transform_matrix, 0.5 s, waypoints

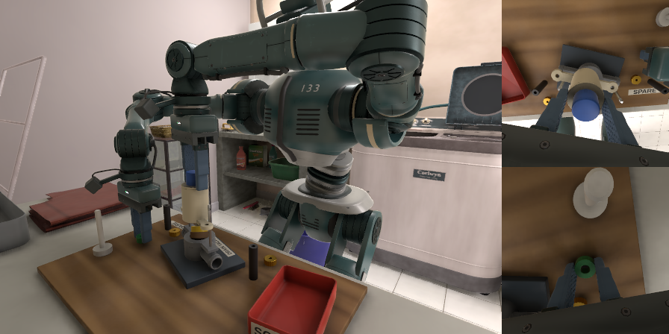R 477 -141 834, 0 1 -100, 4 -100 -1, 26. L 433 17 985, 0 0 -100, -22 -97 0, 49. Base. Camera 714 437 1125, -70 -68 -23, -70 72 0
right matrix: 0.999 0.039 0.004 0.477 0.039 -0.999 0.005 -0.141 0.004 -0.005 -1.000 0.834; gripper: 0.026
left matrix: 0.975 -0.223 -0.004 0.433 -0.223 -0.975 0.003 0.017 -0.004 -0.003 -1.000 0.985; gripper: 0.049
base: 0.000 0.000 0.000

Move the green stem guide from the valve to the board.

right matrix: 0.999 0.037 0.006 0.477 0.037 -0.999 0.004 -0.141 0.006 -0.004 -1.000 0.829; gripper: 0.000
left matrix: 0.975 -0.221 -0.007 0.425 -0.221 -0.975 0.000 0.009 -0.007 0.002 -1.000 0.983; gripper: 0.028
base: -0.001 0.000 0.000
